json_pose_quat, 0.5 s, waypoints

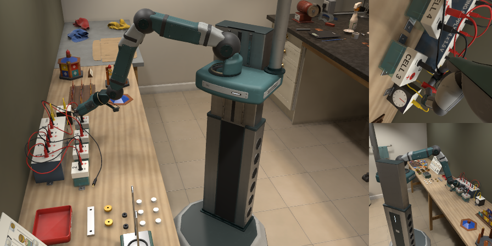R 348 -619 114, -22 -88 -43, 97 -15 -19, 1, tips 18 34 107, 19 54 109, 7 46 62. Base. Camera 1353 645 947, -72 -47 -50, -55 83 1
{"arm": {"position": [0.348, -0.619, 0.114], "rotation": [0.283, 0.609, 0.588, -0.451], "gripper": 0.001, "thumb": [0.018, 0.034, 0.107], "index": [0.019, 0.054, 0.109], "middle": [0.007, 0.046, 0.062]}, "base": [0.000, 0.000, 0.000]}

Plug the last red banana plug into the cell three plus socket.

{"arm": {"position": [0.350, -0.625, 0.099], "rotation": [0.264, 0.638, 0.586, -0.424], "gripper": 0.000, "thumb": [0.019, 0.045, 0.100], "index": [0.022, 0.040, 0.100]}}
